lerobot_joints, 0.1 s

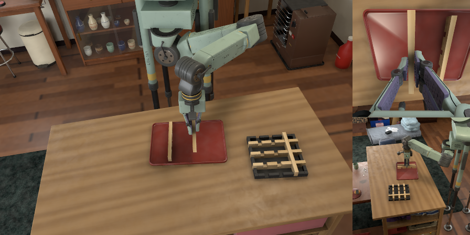R joints -85 110 73 116 64 95 -44, 600 151 87, 0 0 -100, 16 -99 0, 11. Torso joints 529. Base. Camera 1330 286 906, -67 -18 -72, -17 98 -8
{"j1.pos": -85.0, "j2.pos": 110.4, "j3.pos": 73.0, "j4.pos": 115.7, "j5.pos": 64.3, "j6.pos": 95.4, "j7.pos": -44.0, "grip.pos": 9, "t1.pos": 529.2, "forward.pos": 0.0, "left.pos": 0.0, "turn_left.pos": 0.0}

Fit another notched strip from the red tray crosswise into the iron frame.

{"j1.pos": -86.8, "j2.pos": 109.5, "j3.pos": 73.4, "j4.pos": 111.9, "j5.pos": 65.6, "j6.pos": 97.0, "j7.pos": -38.5, "grip.pos": 0, "t1.pos": 529.2, "forward.pos": -0.1, "left.pos": -0.3, "turn_left.pos": 0.0}
